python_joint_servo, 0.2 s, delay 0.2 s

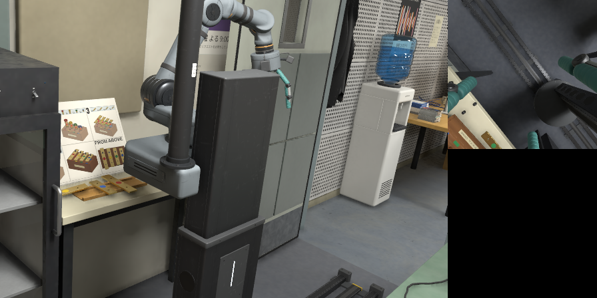R joints 5 97 19 85 -29 74 145, 87 -427 347, -17 -20 -96, -98 -5 18, 128. Torso joints 796. Base. Camera -856 971 690, 60 -74 -30, -75 -65 12
arm.servo_j([0.090, 1.700, 0.335, 1.478, -0.497, 1.288, 2.539])
arm.gripper.move(0.128)
torso.move(0.796)
base.move(0.000, 0.000, 0.000)

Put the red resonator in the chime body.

arm.servo_j([0.092, 1.699, 0.336, 1.477, -0.497, 1.289, 2.537])
base.move(0.000, -0.021, 0.115)
